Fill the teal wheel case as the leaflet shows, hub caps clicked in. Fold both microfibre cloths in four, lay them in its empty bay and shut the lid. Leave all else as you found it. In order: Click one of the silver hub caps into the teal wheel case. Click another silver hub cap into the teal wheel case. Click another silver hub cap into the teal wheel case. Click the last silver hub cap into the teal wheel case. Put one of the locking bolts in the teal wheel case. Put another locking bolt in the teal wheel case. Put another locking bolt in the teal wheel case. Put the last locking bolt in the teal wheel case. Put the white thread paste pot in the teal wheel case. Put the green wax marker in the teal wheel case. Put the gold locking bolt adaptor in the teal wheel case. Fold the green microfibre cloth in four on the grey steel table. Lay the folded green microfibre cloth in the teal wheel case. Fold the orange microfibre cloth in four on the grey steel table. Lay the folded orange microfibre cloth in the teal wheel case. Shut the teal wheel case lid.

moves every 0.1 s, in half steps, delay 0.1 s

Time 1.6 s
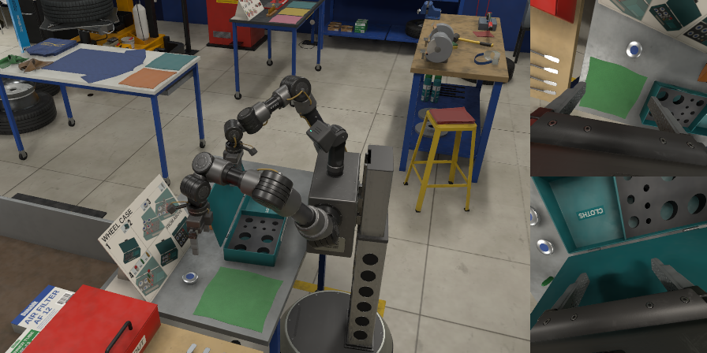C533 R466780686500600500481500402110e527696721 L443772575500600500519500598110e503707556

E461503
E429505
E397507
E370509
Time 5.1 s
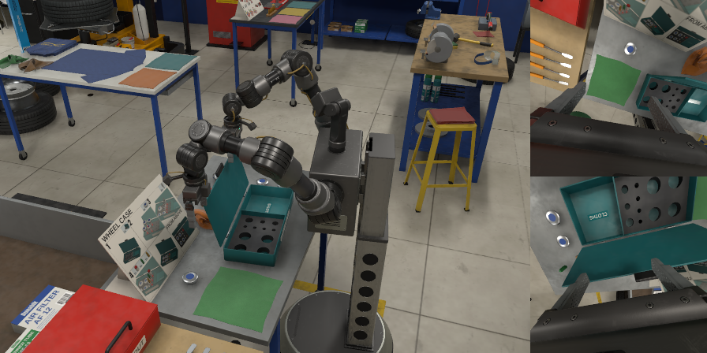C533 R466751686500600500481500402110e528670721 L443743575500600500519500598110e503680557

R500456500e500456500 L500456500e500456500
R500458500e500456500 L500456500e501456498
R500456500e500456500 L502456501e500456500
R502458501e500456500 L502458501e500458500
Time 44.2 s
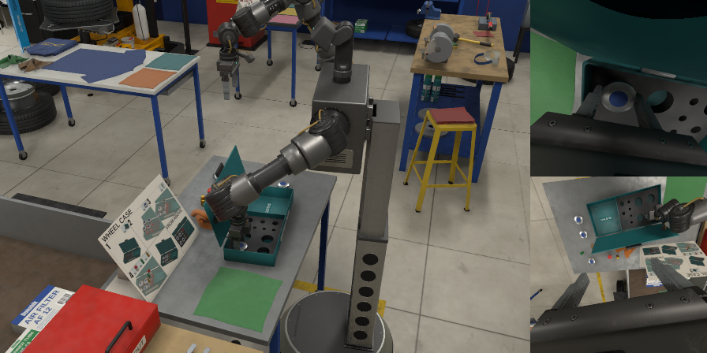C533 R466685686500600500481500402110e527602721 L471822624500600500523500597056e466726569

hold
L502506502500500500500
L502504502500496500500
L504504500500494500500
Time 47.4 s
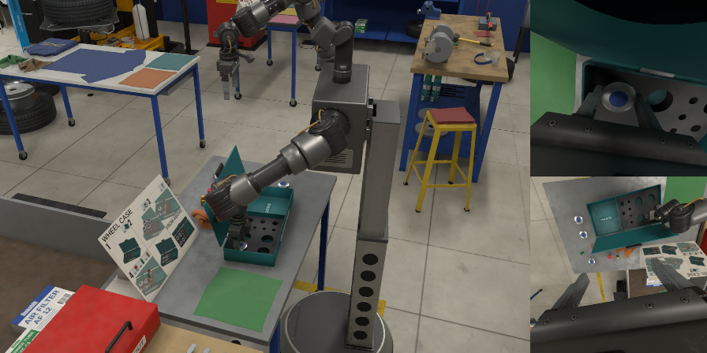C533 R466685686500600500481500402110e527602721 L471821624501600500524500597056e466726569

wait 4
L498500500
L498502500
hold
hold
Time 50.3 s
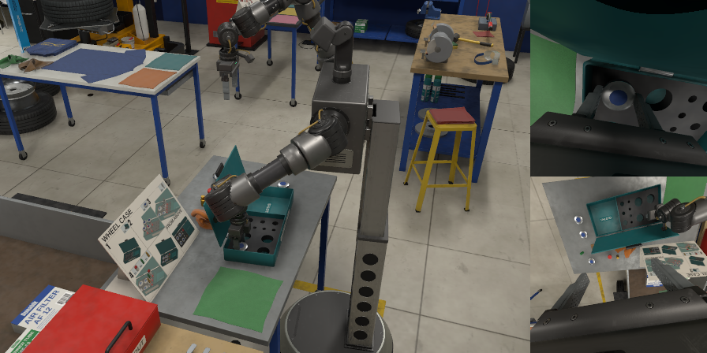C533 R466685686500600500481500402110e527602721 L471821624500600501525499597055e466726568

L502498500500500500490
L500500502500500500490
hold
hold
hold
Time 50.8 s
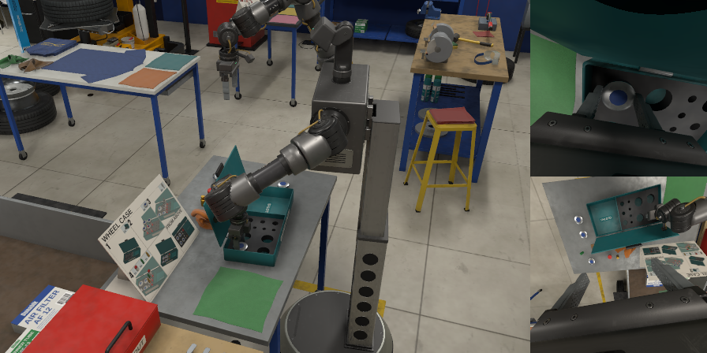C533 R466685686500600500481500402110e527602721 L471821624500600501525499597055e466726568

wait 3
L502502500
L502504500
L502506500
L500508500
L500510500
L500512500
hold
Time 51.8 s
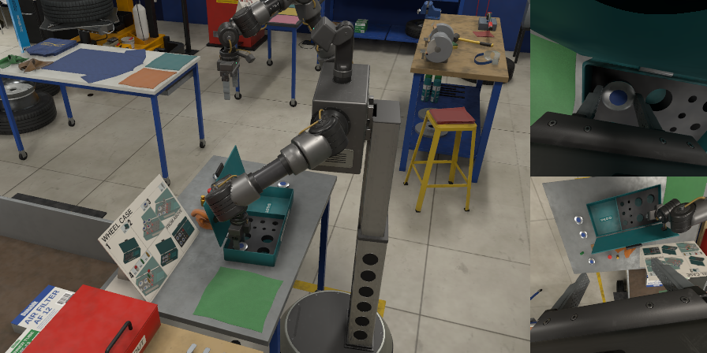C533 R466685686500600500481500402110e527601721 L471821624500600501525499597055e466726568

L502514500
L502516500
L502518500
L502520500
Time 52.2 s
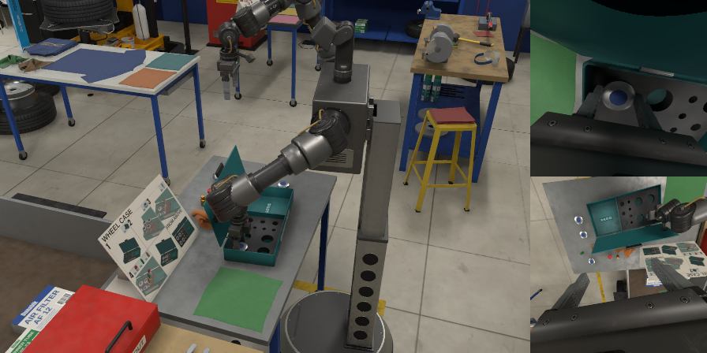C533 R466685686500600500481500402110e527601721 L471821624500600501525499597055e466726568

L502522500
L502524500
L502526500
L502528500
L498502500
hold
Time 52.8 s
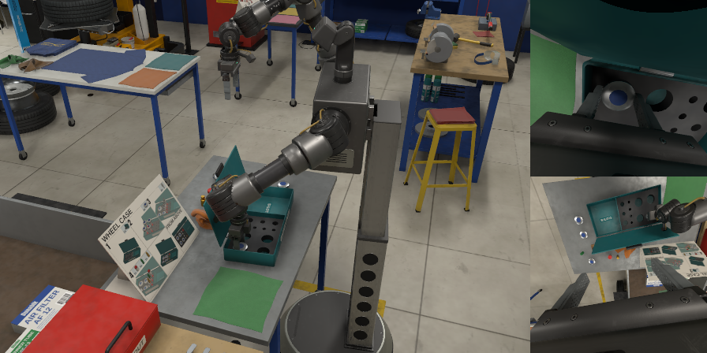C533 R467685686500600500481500402110e527601721 L471821624500600500525500597055e466726568

hold
hold
hold
hold
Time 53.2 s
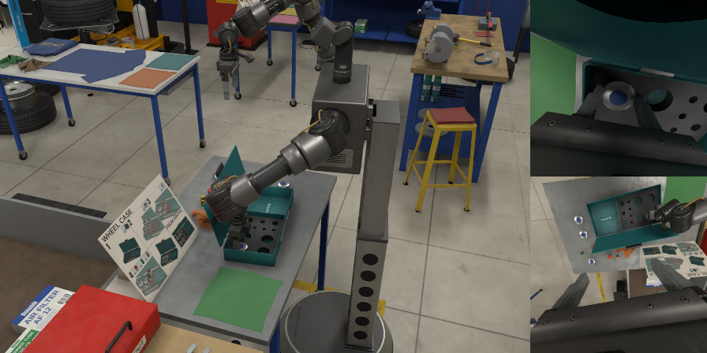C533 R466685686500600500481500402110e527602721 L471821624500600500525500597055e466726568

L502500500
R498502500
L502498500
hold
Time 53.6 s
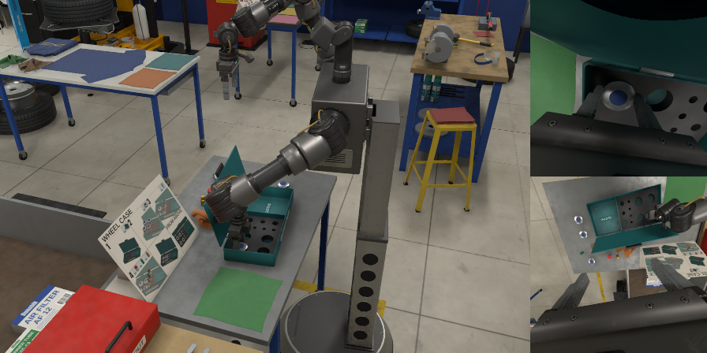C533 R466686686500600500481500402110e527602721 L471821624500600500525500597055e466726568

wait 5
L502496500
L502494500
hold
L502492500
L500490502
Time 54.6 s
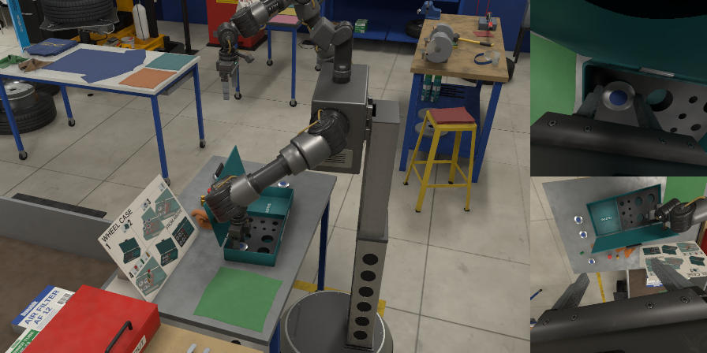C533 R465686686500600500481500402110e527602721 L471821624500600500525500597055e466726568

L502502500
L500508500
hold
hold
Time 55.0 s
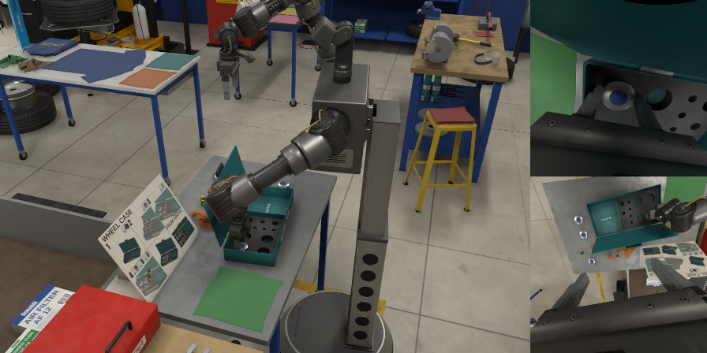C533 R466685686500600500481500402110e527602721 L471821624500600501525499597055e466726568

hold
hold
L500498500
L500494500
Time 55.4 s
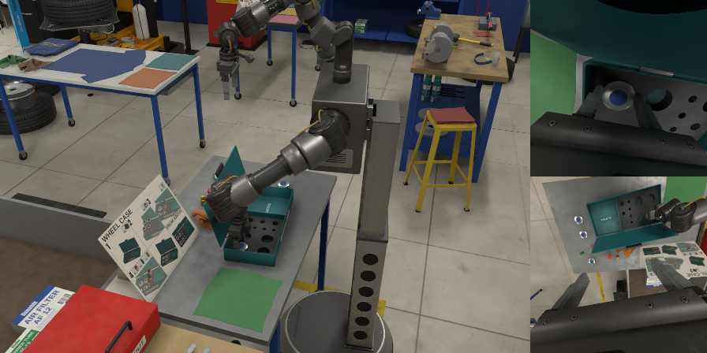C533 R466685686500600500481500402110e527602721 L471821624500600501525499597055e466726568

L500488500498498500500
L500484502
L500486502
L500490500
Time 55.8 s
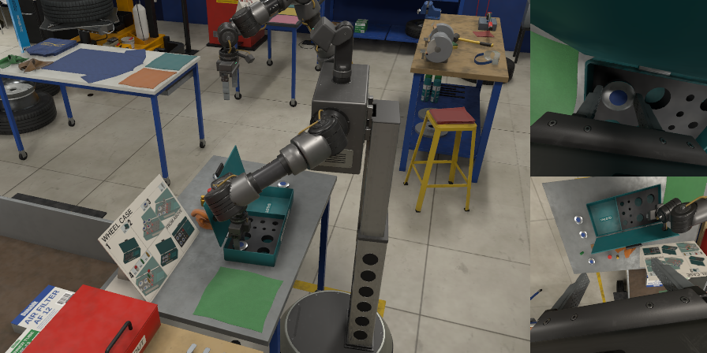C533 R466686686500600500481500402110e527602721 L471819624500600500524500597055e465725568

hold
hold
hold
hold
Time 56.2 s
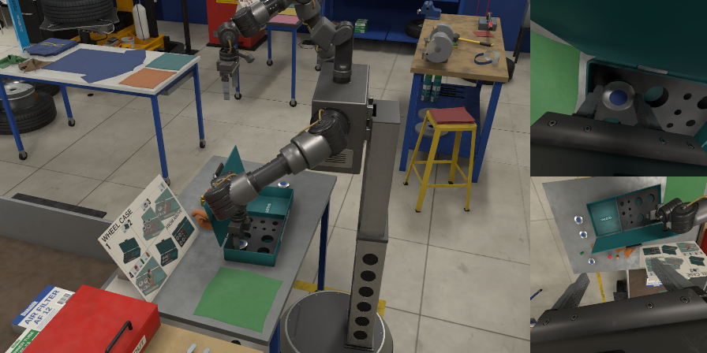C533 R466686686500600500481500402110e527602721 L471818624500600500524500597055e465724568

L502502502
L502504502
L500506500
L500506500
L500506500
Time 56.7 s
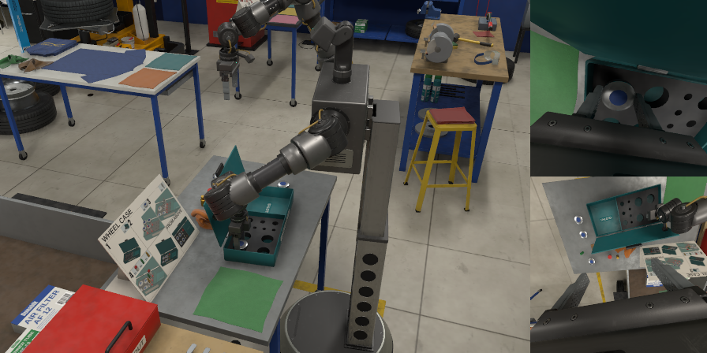C533 R466685686500600500481500402110e527602721 L471818624500600500524500597055e465725568

L500506500
L500506498
L500506500
L500506500
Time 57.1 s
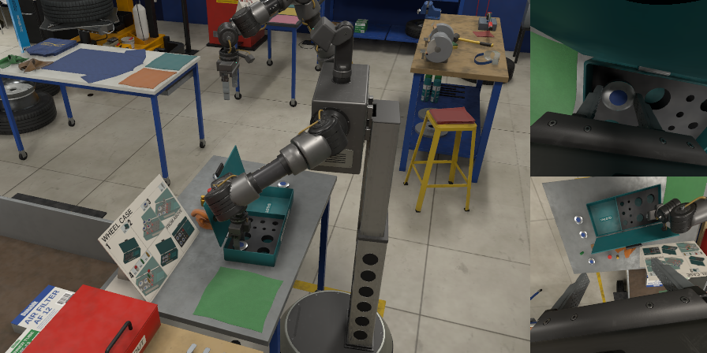C533 R466686686500600500481500402110e527602721 L471820624500600500524500597055e466726568

L500506500
L500506500
L500508500
L500508500
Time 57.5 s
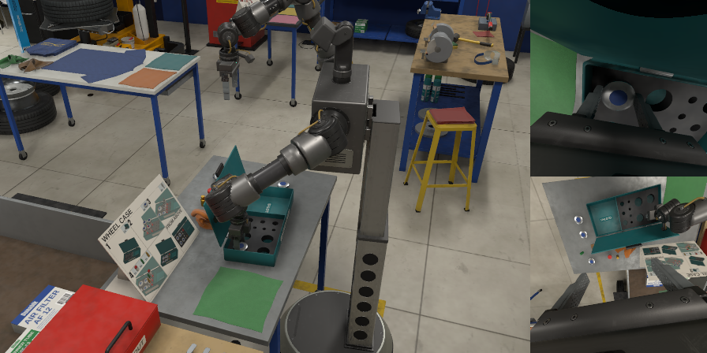C533 R466685686500600500481500402110e527602721 L471821624500600500524500597055e466726568

L500512500
L500514500
L500516500
L500518500
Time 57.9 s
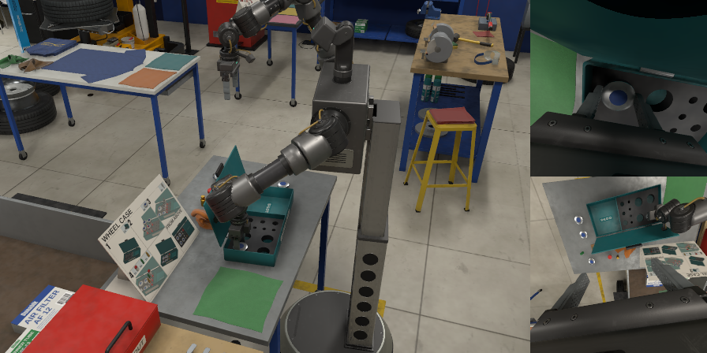C533 R466685686500600500481500402110e527601721 L471821624500600500524500597055e466726568

L500520500
L500524500
hold
L498502500
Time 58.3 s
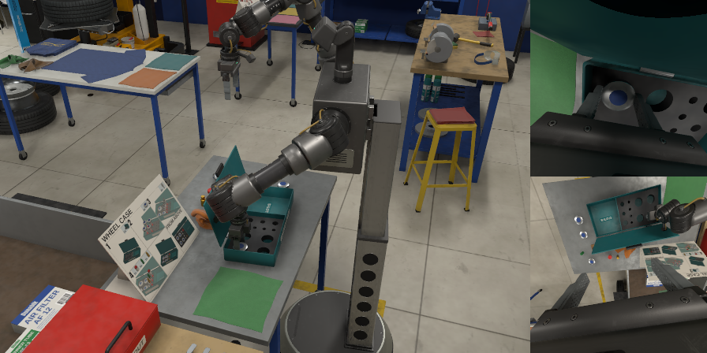C533 R467685686500600500481500402110e527601721 L471821624500600500524500597055e466727568

hold
hold
hold
hold
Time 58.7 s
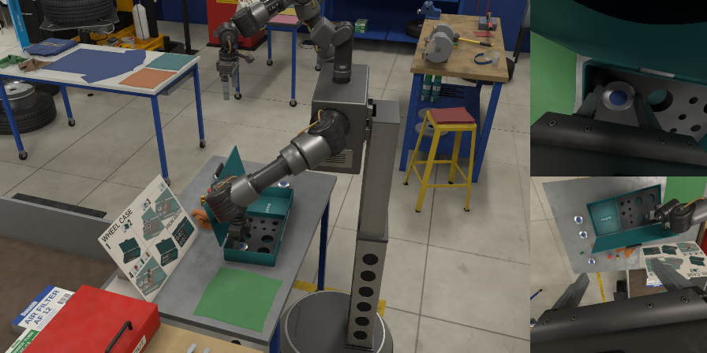C533 R466686686500600500481500402110e527602721 L471821624501600500524500597055e466727568

hold
L498502502500500500511
hold
hold
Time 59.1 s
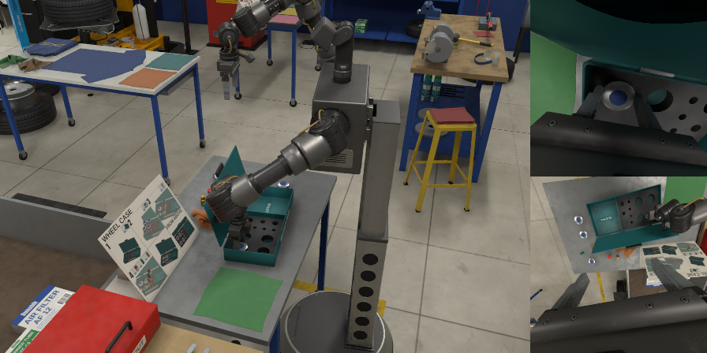C533 R466685686500600500481500402110e527602721 L471821624501600500524500597055e466727569

L500500500500500502500
hold
hold
hold
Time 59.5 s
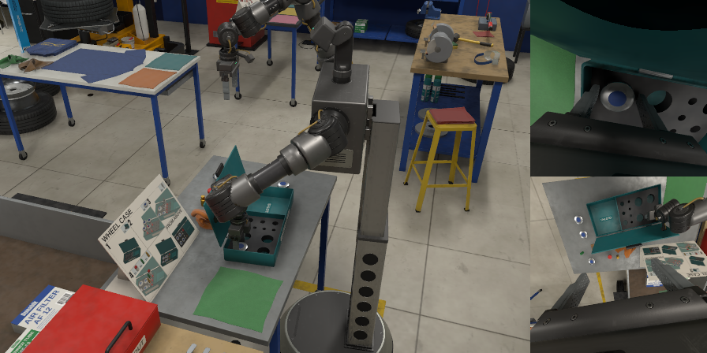C533 R466685687500600500481500402110e527602721 L471821624500600500524500597066e466727569

hold
L502478498
L503454494500500500503
L504432478500502500503e488452475
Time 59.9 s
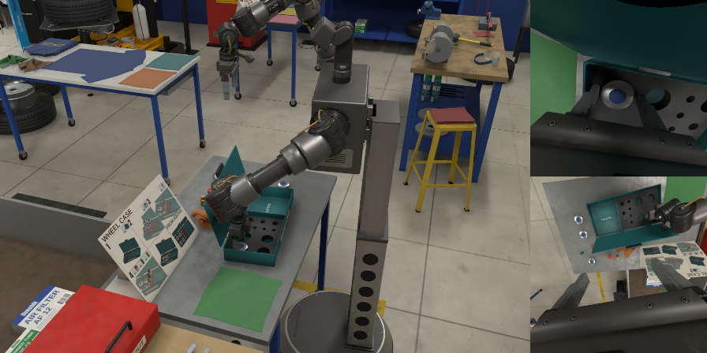C533 R466686687500600500481500402110e527602721 L471818624500600500524500597066e466726568

L506424459500506498506e485428463
L506424435498508498500e493420444
L510432427500508498504e502418436
L511438421500508500500e516426426
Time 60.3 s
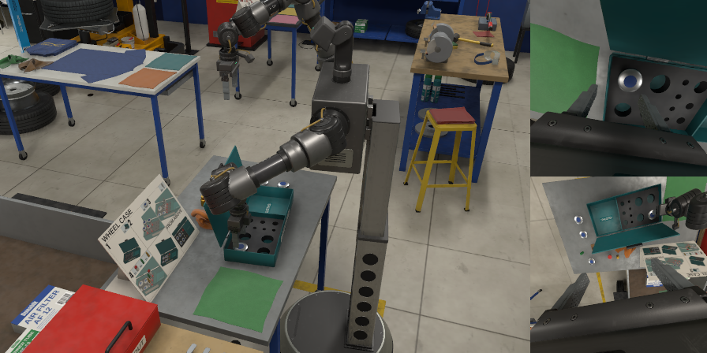C533 R466686687500600500481500402110e527601721 L472804614500600500528500596076e464713561

L511438421500510500503
L509440421500510498500
L507444419500510498500e545436422
L505448415498508500500e551438423
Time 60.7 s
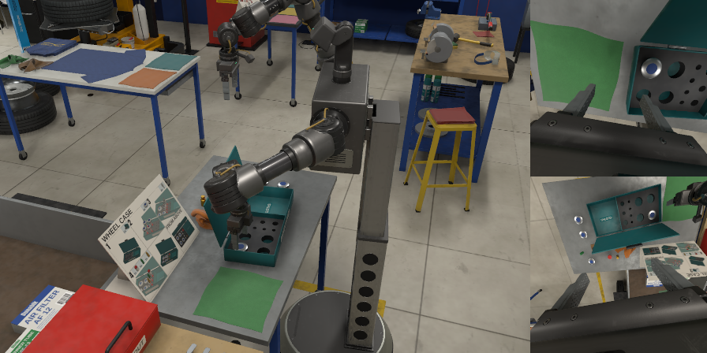C533 R466686686500600500481500402110e527601721 L474791598500600501534499594079e470700544

L502454413498508500500e563452422
L502458409500508498500e579464419
L500462410500508498500
L498464412500506500500
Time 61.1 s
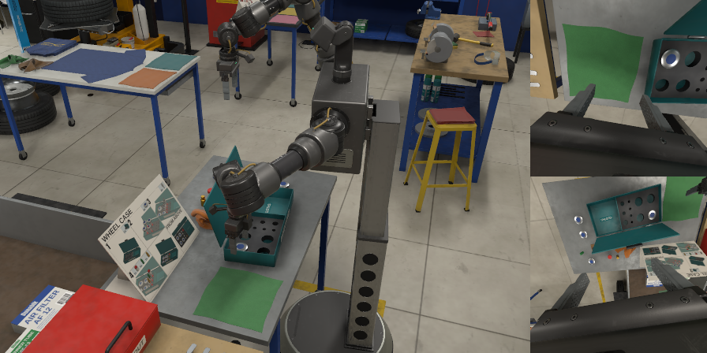C533 R466685686500600500481500402110e527601721 L474781580501600500540499592079e483689527

L499468422500506500500
L499474438
L498484456498504500500
L498492478
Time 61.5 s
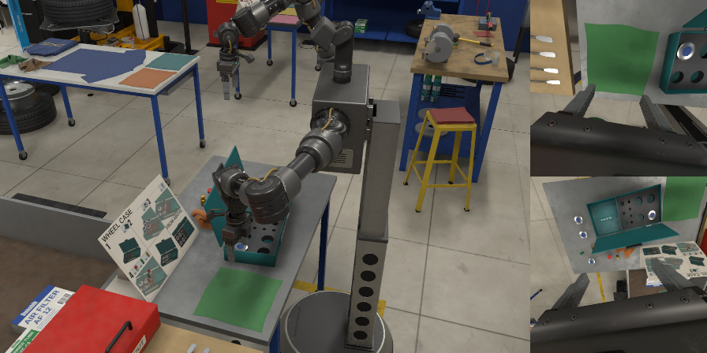C533 R466685686500600500481500402110e527601721 L474775564500600501543499590079e499686515

hold
hold
hold
hold
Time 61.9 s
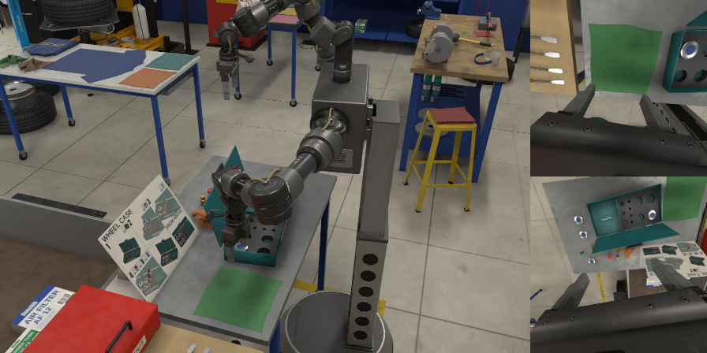C533 R466686686500600500481500402110e527601721 L474775563500600500544500590079e502686514

B496500500
B483500500
B467500500
B456500500
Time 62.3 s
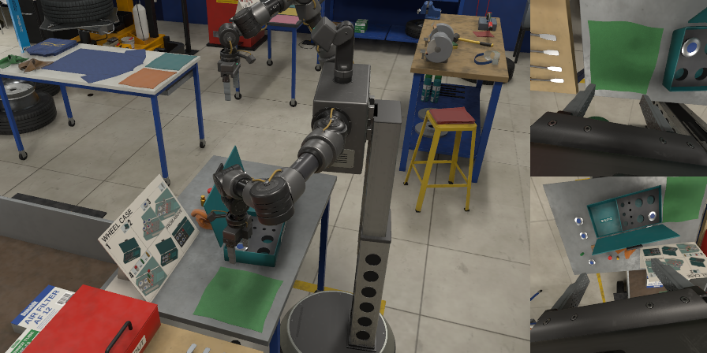C533 R468686686501600500481500402110e530601720 L477775562501600500544500590079e504686513

B453500500
B458500500
B470500500
B487500501
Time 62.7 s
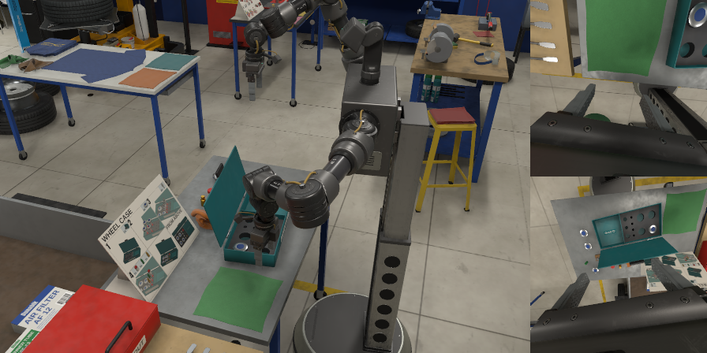C533 R491684681499600500481500402110e548601717 L499774558499600500544500590079e523686510

B498500509
B502500524
B501500540
R512496491 L512498493 B500500554
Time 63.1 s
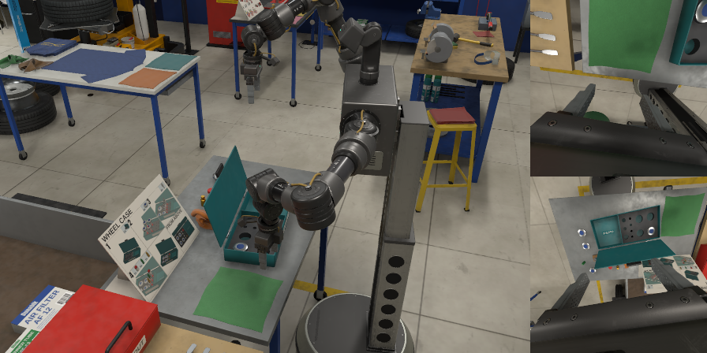C533 R486686678501600500485500401110e549601715 L501775554501600500540500592079e530686507

B500500564
B500500570
R498500500 L498500500 B500500572
B500500569
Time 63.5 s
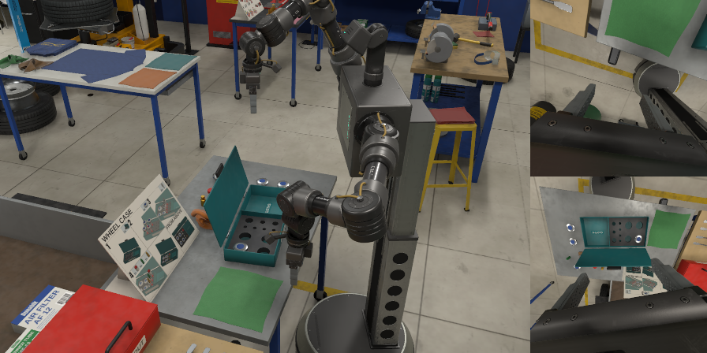C533 R487685654500600500504500400110e539601704 L524775536500600500522500598079e558686497

B500500563
B500500552
B500500539
L501498503 B500500523
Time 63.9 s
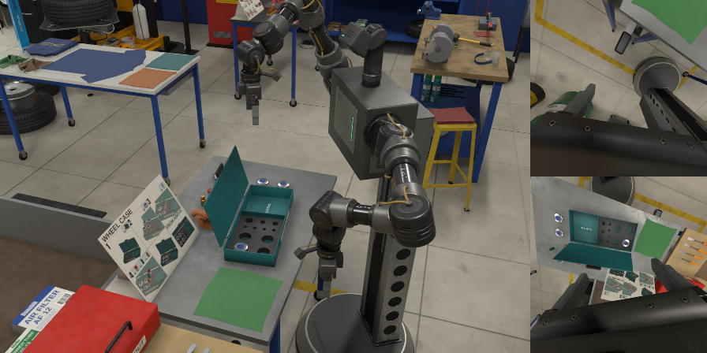C533 R488686635500600500522500402110e531602692 L545775525500600500505500600079e588686491

R498500506
R493502508
L494500504
hold
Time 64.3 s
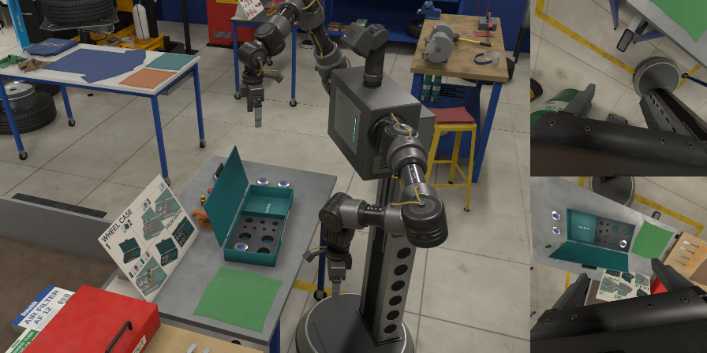C533 R488686632500600500524500403110e529601689 L548774524500600500502500600079e594686491

hold
hold
hold
hold
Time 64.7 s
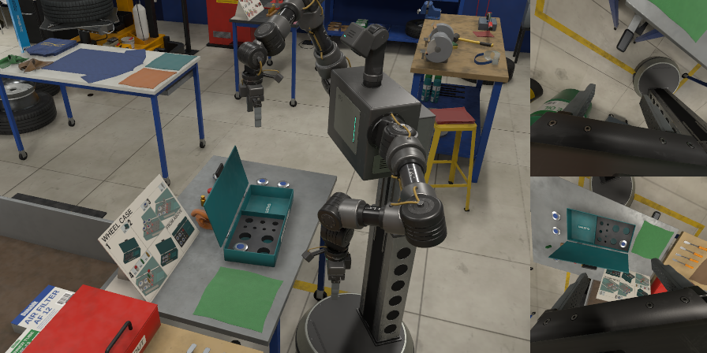C533 R489686632500600500524500403110e529601689 L548775523500600500502500600079e594686491

hold
hold
R497508525500506500500
R497516548500514500500e485498541
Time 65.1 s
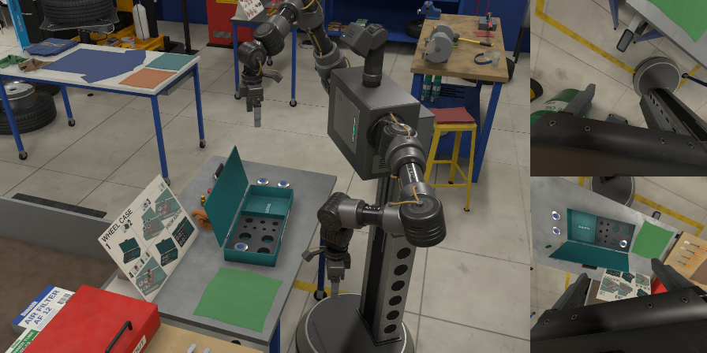C533 R488686633500600500524500403110e529601689 L548775524500600500502500600079e594686491

R494524576500522500500e465502572
R489530596500526500500e449512592
R484534609500528500500e443522605
R486534610500528500497e441532608
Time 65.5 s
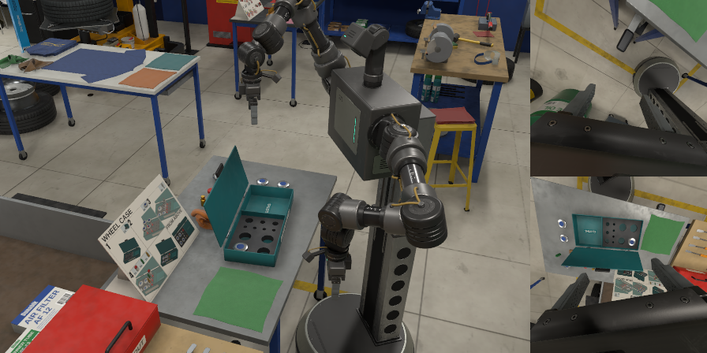C533 R487691649500600500508500400110e523602703 L548775523500600500502500600079e594686491

R487532606500528500500e446538608
R490532603502528501497e459540602
R490534603503528499500e466544598
R490534603501528498500e473546597
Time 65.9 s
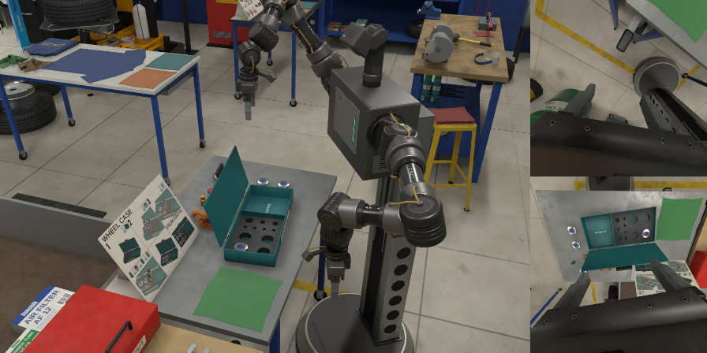C533 R484698671500600500488500401106e512610726 L548775524500600500502500600079e594686491

R488534604500528500500e476554600
R487534606502528501500e489552594
R487534606502528501497e505544587
R490532605502528501500e515538582
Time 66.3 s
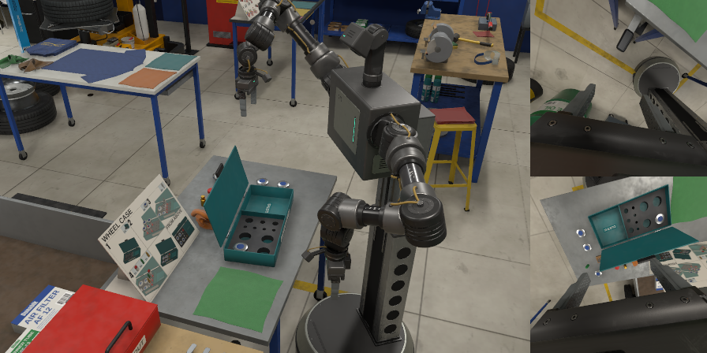C533 R481705693500600500468500405103e508620746 L548775524500600500502500600079e594686491

R491532601502528501500e518538579
R491532601500528500500e521542576
R488532604500530500500e526544575
R485534605500530500500e526546569
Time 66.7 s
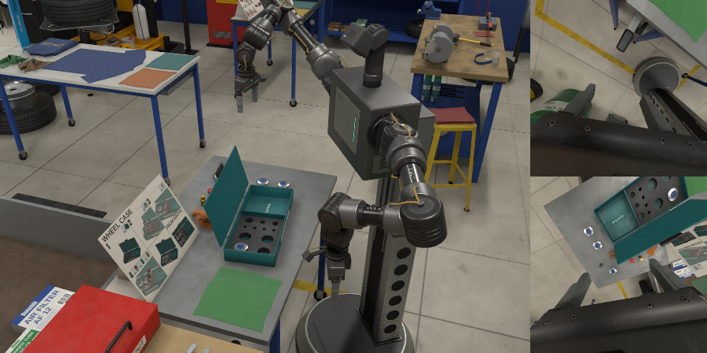C533 R479712714500600499449499414103e511629764 L548775524500600500502500600079e594686491

R484538603502530501497
R481542599502530501500
R477550592502530501500
R471558585502532501500
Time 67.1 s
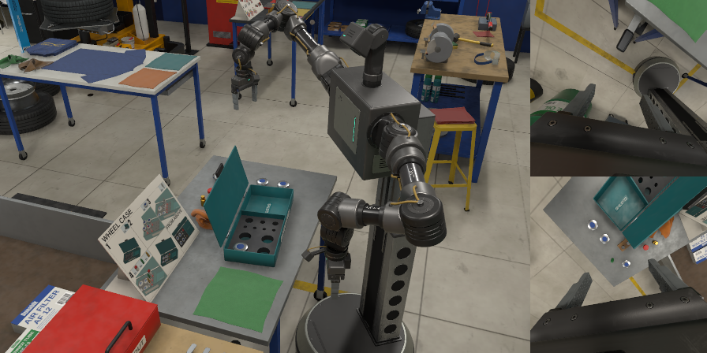C533 R476721735500600499432500427100e517640778 L548775524500600500502500600079e594686491

R464568576502532501500
R458576568502530501495
R452582555502528501500
R448586545502528501497
